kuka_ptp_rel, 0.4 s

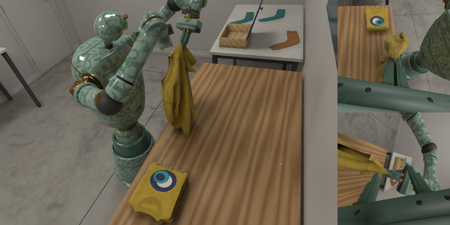R joints 116 29 -60 86 -69 95 -168, 402 -9 560, -24 81 -53, -45 40 80, 59. L joints 142 40 -106 91 -52 93 94, 429 91 472, -16 -62 -77, -95 30 -5, 2. Torso joints 307. Base. Camera 823 -807 947, -38 64 -66, 91 40 -13

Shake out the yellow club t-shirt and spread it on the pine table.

R: PTP_REL {A1 0.52, A2 1.54, A3 0.21, A4 -1.04, A5 0.19, A6 1.73, A7 0.09}
R: GRIP(66.3)
L: PTP_REL {A1 7.45, A2 -4.66, A3 -3.36, A4 -5.01, A5 -7.08, A6 4.49, A7 6.43}
L: GRIP(0.0)
